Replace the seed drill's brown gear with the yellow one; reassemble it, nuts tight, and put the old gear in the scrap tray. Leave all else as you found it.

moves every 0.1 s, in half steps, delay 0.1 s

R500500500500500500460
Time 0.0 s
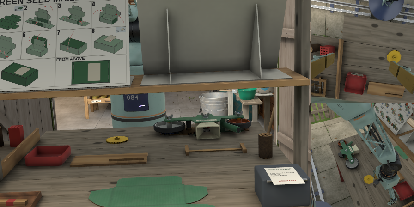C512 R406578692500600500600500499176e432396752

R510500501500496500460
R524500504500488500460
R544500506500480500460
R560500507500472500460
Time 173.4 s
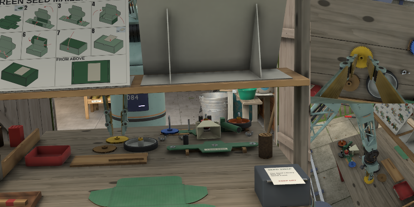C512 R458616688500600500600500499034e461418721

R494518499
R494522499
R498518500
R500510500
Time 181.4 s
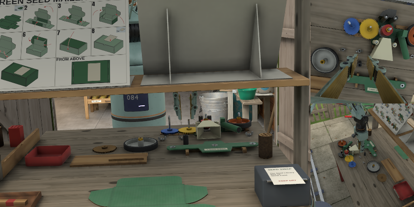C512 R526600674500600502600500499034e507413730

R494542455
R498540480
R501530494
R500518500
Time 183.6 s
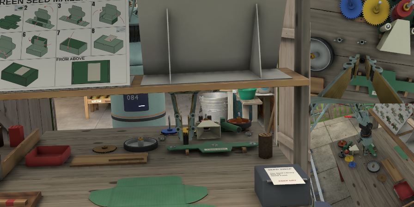C512 R524618665500600500600500499019e509428717

R500496500
R500480502
R500458504
R501438508
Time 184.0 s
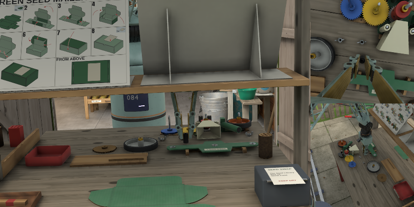C512 R524613665500600500600500499018e508425720

R503428516
R505430533
R508438551
R510458569
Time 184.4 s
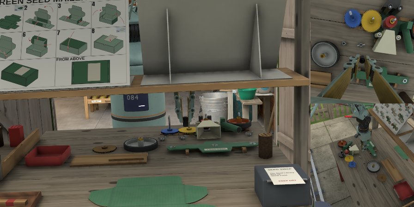C512 R525600670500600499600500499018e507415728

R511476585
R513490598
R515500604
R513512600
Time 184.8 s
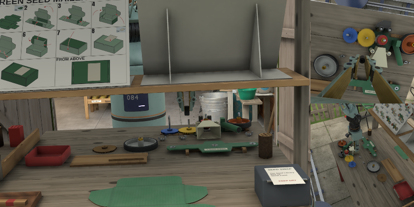C512 R528595693500600498600500499018e510404742

R511520581
R507524553
R504526526
R499520510
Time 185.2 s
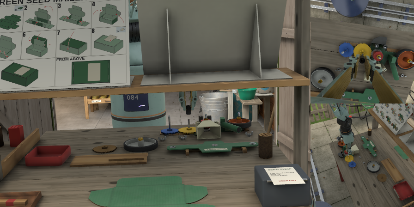C512 R530599705500600499600500499018e514403744

R500510504
hold
hold
R500510500
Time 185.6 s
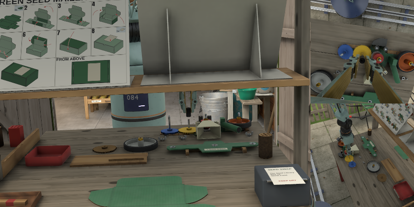C512 R530601706500600500600500499018e514405742

R500518500
R500522500
R500520500
hold
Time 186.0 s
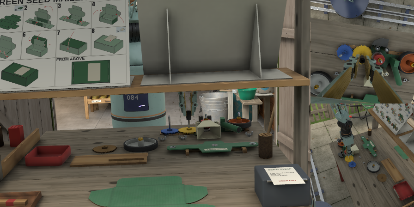C512 R530605706500600500600500499018e516408739

hold
hold
hold
R500514500
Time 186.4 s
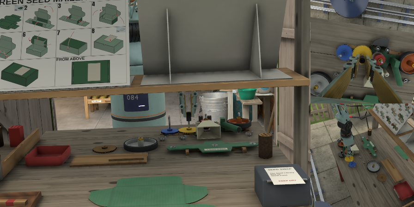C512 R530606706500600500600500499018e516408739

R500526500
R500532500
R500526500
R500518500
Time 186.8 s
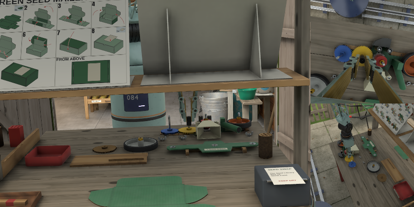C512 R530611706500600500600500499018e517412735

R500514500
hold
hold
R500502500500500500516
hold
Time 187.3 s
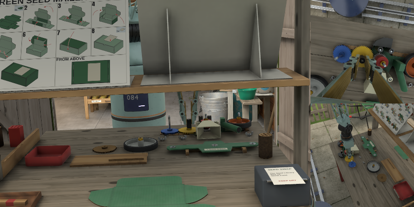C512 R530613706500600500600500499018e518414733

hold
hold
hold
hold
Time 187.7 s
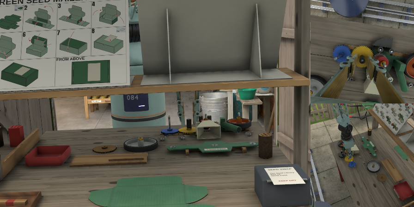C512 R530613706500600500600500499034e518415733

R500496500
R500478500
R498458500
R492450495500498500500
R485452487500496500500
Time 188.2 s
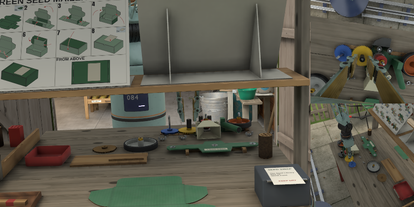C512 R530607706500600500600500499034e515408738

R465462467502488500500
R444472451502482500500
R431486438500478500500
R426494433500474500500
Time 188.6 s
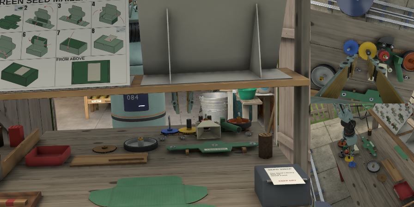C512 R523600699500600500600500508034e508405739

R424500431500474502500
R422502429498474502500
R422502431498474502500
R420502431498474504500
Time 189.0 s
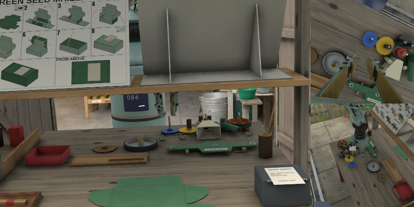C512 R506599684501600501596498527034e494408733

R422506429498472504500
R426512433496472504500
R437528444496476502500
R454540458496480502500
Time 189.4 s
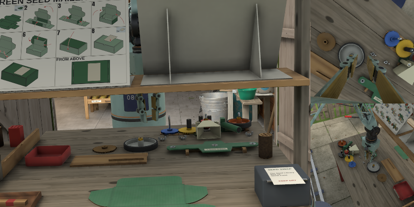C512 R489600669501600501588498547034e482412726

R472544473498486504500
R489538489498490504500
R496524498
R498512498
